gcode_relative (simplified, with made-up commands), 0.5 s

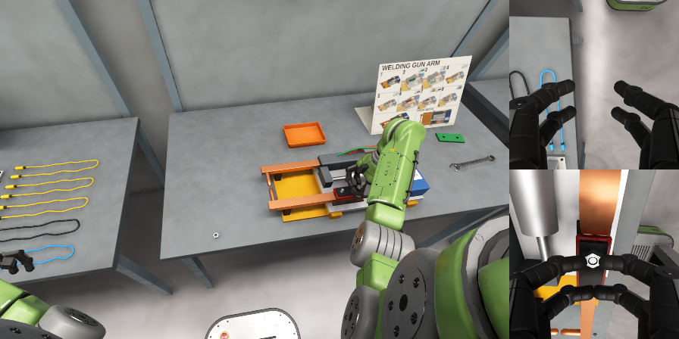R 467 -406 109, -2 17 -98, -99 -11 0, 11, tips 19 -14 130, 18 13 131, -18 6 127, -18 -7 127. L 303 534 183, 0 0 -100, -100 0 0, 45, tips 18 31 147, 18 -30 147, -18 -30 147, -18 30 147. Base. Head -9 54. Camera 104 -10 806, 57 -9 -81, -15 -99 0

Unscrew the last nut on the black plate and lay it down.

T1 G91 G1 X-13.1 Y-10.7 Z0.1 A0.0 B0.0 C55.3 S0.0
T1 M100 (thumb) 0.1 -2.5 1.7
T1 M100 (index) 0.0 4.2 2.2
T2 G91 G1 X0.0 Y0.0 Z0.0 A0.0 B0.0 C0.0 S45.5
